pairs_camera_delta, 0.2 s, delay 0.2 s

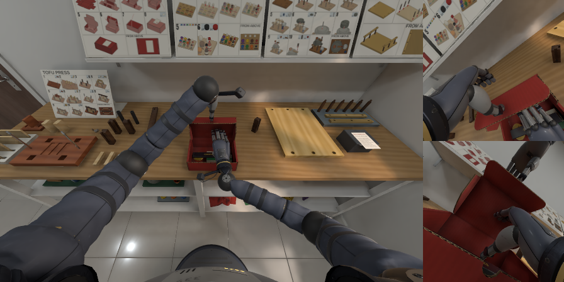R 17 7 721, -11 -27 96, -7 -96 -28, 96, tips 15 -6 125, 21 106 124, 4 106 126, -12 106 122, -28 105 102. L 0 -128 621, 0 53 85, 0 85 -53, 62, tips 16 -7 124, 21 -84 126, 4 -85 126, -13 -85 122, -27 -87 109. Base. Head 0 48. Camera 1474, 0 -67 -74

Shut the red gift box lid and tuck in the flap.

R: position x=+2 y=+5 z=+14 rotation rx=-1.7 ry=+0.1 rz=-0.6 thumb thumb_x=+2 thumb_y=-26 thumb_z=-11 index index_x=+0 index_y=+0 index_z=+0 middle middle_x=+0 middle_y=+6 middle_z=-1 ring ring_x=-1 ring_y=+6 ring_z=-2 little little_x=+0 little_y=+0 little_z=+0 | L: position x=+0 y=+21 z=+16 rotation rx=-5.3 ry=+0.0 rz=+0.0 grip=+6 thumb thumb_x=+0 thumb_y=+5 thumb_z=-2 index index_x=+0 index_y=+0 index_z=+0 middle middle_x=+0 middle_y=+0 middle_z=+0 ring ring_x=+0 ring_y=+0 ring_z=+0 little little_x=+0 little_y=+0 little_z=+0 | base forward=+0 left=+0 turn_left=+0.0 | head pan=+0.1 tilt=+0.0
